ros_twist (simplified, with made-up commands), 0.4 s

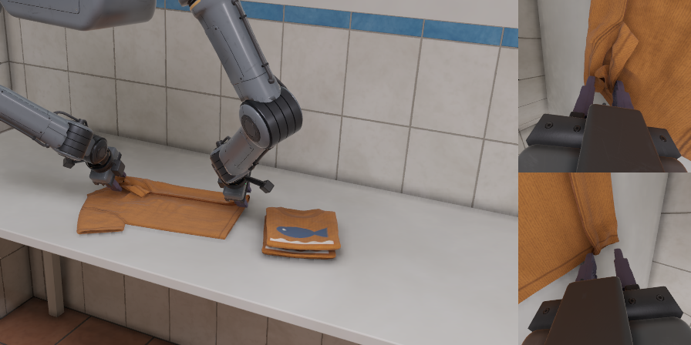R 405 -121 842, 65 27 -71, 66 27 70, 32. L 255 200 843, 65 28 -71, -65 -27 -71, 32. Base. Camera -864 -1082 1552, 75 54 -37, 60 -80 4

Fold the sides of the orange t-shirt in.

right_twist: {linear: {x: -0.040, y: -0.012, z: 0.040}, angular: {x: -0.04, y: 0.09, z: 0.00}}
right_gripper: {position: 0.032}
left_twist: {linear: {x: -0.040, y: -0.022, z: 0.042}, angular: {x: -0.04, y: 0.07, z: -0.02}}
left_gripper: {position: 0.032}
cmd_vel: {linear: {x: 0.000, y: 0.000}, angular: {z: 0.000}}
